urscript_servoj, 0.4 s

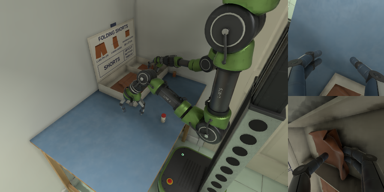R joints 24 10 64 90 -23 83, 650 -389 39, 57 0 -82, -82 -1 -57, 36, tips 0 -28 145, 12 25 147, -12 26 146. L joints -9 -13 123 -22 -76 -147, 428 209 162, 0 1 -100, 91 42 0, 70, tips 0 45 146, 12 -43 147, -12 -43 147. Torso joints 718. Base. Camera 46 737 822, 39 -66 -65, -85 -52 2
servoj([0.4153, 0.1698, 1.1135, 1.5697, -0.4057, 1.4528]) # right
rq_move(183) # right
set_thumb([0.000, -0.028, 0.145]) # right
set_index([0.012, 0.025, 0.147]) # right
set_middle([-0.012, 0.026, 0.146]) # right
servoj([-0.1514, -0.2329, 2.1461, -0.3828, -1.3229, -2.5733]) # left
rq_move(113) # left
set_thumb([0.000, 0.045, 0.146]) # left
set_index([0.012, -0.043, 0.147]) # left
set_middle([-0.012, -0.043, 0.147]) # left
set_torso([0.718])
set_base([0.000, 0.000, 0.0000])

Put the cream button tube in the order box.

servoj([0.4160, 0.1685, 1.1183, 1.5618, -0.4064, 1.4613]) # right
rq_move(174) # right
set_thumb([0.000, -0.029, 0.146]) # right
set_index([0.012, 0.029, 0.147]) # right
set_middle([-0.012, 0.029, 0.147]) # right
set_index([0.012, -0.044, 0.146]) # left
set_base([0.000, 0.000, 0.0002])
